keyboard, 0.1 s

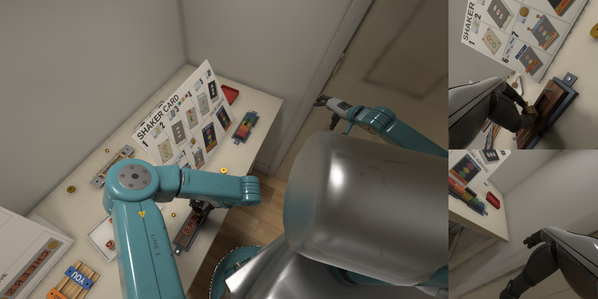R 432 598 560, 5 92 38, -46 -32 83, 96, tips 15 -12 123, 21 106 124, 4 106 125. L -56 675 196, -26 92 -30, 89 11 -45, 7, tips 15 -32 124, 16 -61 125, 7 -45 63. Base. Camera 1528, 4 84 54, 100 -4 0

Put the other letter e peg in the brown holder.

L> f1 j1 x7
